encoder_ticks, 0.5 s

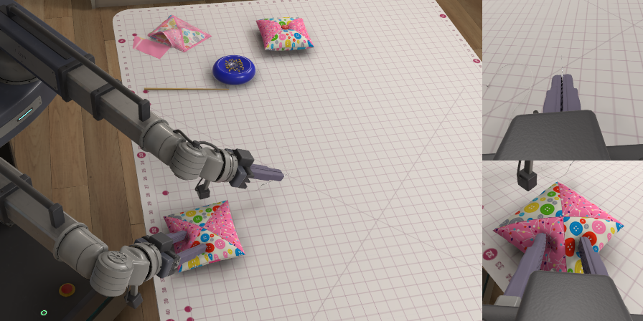R joints 6 126 126 60 -92 -91, 714 -36 950, 7 87 -49, 100 -8 0, 41. L joints -11 82 125 -59 -71 79, 760 225 950, 48 73 -49, 83 -55 0, 0. Torso joints 578. Camera 1209 -745 2043, -35 62 -70, 84 54 6
2121,126,126,2736,1006,1013,41,1921,82,125,1380,1243,2943,0,578

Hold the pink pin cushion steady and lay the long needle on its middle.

2119,126,126,2733,1007,1014,40,1875,52,93,1314,1385,2914,4,577
